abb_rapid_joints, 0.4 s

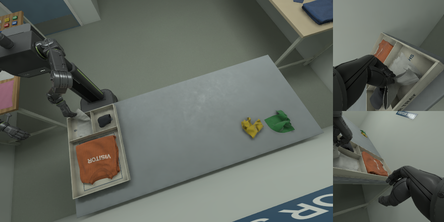R joints 73 70 -96 116 71 -15 5, 501 -181 201, 25 27 -93, 63 68 37, 41, tips 13 12 105, 18 65 105, 4 66 106, -10 66 102, -24 67 92. L joints 99 18 -138 127 34 -82 121, 413 107 119, 7 26 -96, -100 5 -6, 0, tips 12 -32 105, 21 -38 104, 2 -39 106, -10 -38 102, -23 -40 92. Torso joints 800. Base. Camera 1002 782 1187, -36 3 -93, 27 96 -7
T_ROB_R: MoveAbsJ [73.4,70.2,-95.7,115.8,70.9,-14.6,4.6], vmax, fine, tool0;
T_ROB_R: g_MoveTo 40.7;
T_ROB_R: Set_thumb [12.7,12.5,104.9];
T_ROB_R: Set_index [17.5,65.3,105.2];
T_ROB_R: Set_middle [3.8,66.2,105.5];
T_ROB_R: Set_ring [-10.2,66.1,102.5];
T_ROB_R: Set_little [-23.6,67.1,92.1];
T_ROB_L: MoveAbsJ [99.1,17.5,-138.2,127.4,34.3,-81.5,121.2], vmax, fine, tool0;
T_ROB_L: g_MoveTo 0.0;
T_ROB_L: Set_thumb [11.9,-32.0,105.2];
T_ROB_L: Set_index [21.4,-38.3,104.3];
T_ROB_L: Set_middle [2.3,-39.5,106.4];
T_ROB_L: Set_ring [-10.5,-38.3,102.2];
T_ROB_L: Set_little [-23.5,-40.0,92.0];
Set_torso [800.2];
Set_base [0.0,0.0,0.0];

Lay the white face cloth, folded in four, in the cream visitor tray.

T_ROB_R: MoveAbsJ [73.6,70.2,-95.7,115.9,71.1,-14.7,4.6], vmax, fine, tool0;
T_ROB_R: g_MoveTo 41.1;
T_ROB_R: Set_thumb [13.2,11.8,104.3];
T_ROB_R: Set_index [17.6,65.1,105.2];
T_ROB_R: Set_ring [-10.2,66.2,102.4];
T_ROB_R: Set_little [-23.6,67.3,92.1];
T_ROB_L: MoveAbsJ [98.9,16.6,-139.1,127.3,34.1,-81.4,122.5], vmax, fine, tool0;
T_ROB_L: Set_thumb [15.1,-53.5,96.8];
T_ROB_L: Set_index [15.9,-29.3,100.2];
T_ROB_L: Set_middle [3.9,-32.6,102.7];
T_ROB_L: Set_ring [-10.4,-38.7,102.2];
T_ROB_L: Set_little [-23.3,-40.5,91.9];
Set_torso [799.1];
Set_base [0.0,-0.1,0.0];
